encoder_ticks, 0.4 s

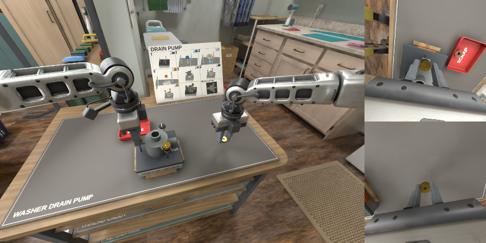R joints 94 49 -111 100 -91 73 -134, 448 -238 52, 0 0 -100, 7 -100 0, 23. L joints 93 26 -95 96 -87 87 -14, 445 75 126, 0 0 -100, 99 11 0, 33. Torso joints 366. Base. Camera 122 -15 466, 73 -13 -67, -18 -98 0
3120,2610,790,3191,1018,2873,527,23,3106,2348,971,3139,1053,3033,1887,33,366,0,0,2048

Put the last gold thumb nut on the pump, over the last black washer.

3120,2610,790,3190,1018,2873,527,0,3105,2350,972,3141,1050,3031,2469,33,366,0,0,2048
